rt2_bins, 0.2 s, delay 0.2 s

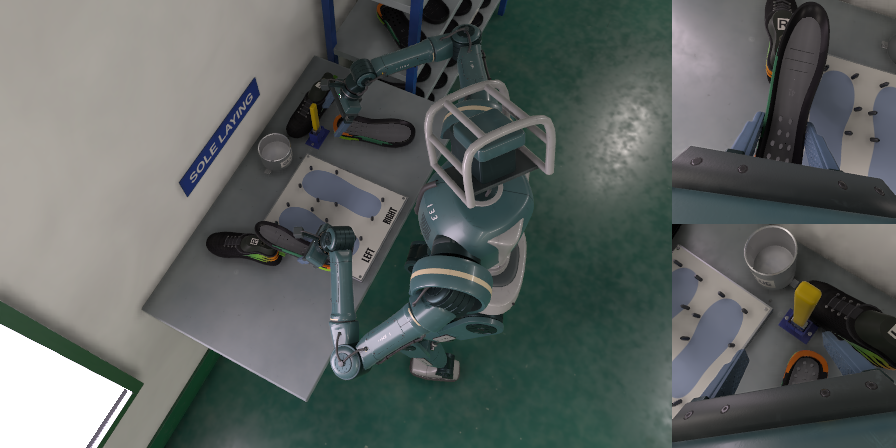R 476 -335 127, 43 23 -87, 54 -84 4, 100. L 442 101 116, 52 -8 -85, -20 -98 -3, 52. Base. Camera 110 713 1715, 15 -40 -90, -97 -24 -6

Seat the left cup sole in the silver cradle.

0 124 126 126 125 133 156 22 127 126 126 128 128 129 158 128 128 128
